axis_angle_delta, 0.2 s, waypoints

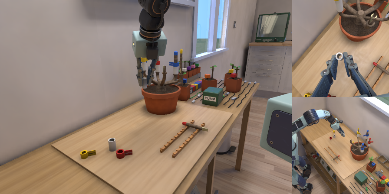R 557 146 210, 48 -9 -87, -19 -98 0, 19. Camera -50 416 376, 86 -38 -33, -42 -91 -4

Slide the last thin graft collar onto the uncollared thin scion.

position: 1.1 -11.9 9.3; rotation: -0.19 0.10 -0.98 1.8; gripper: 1.6
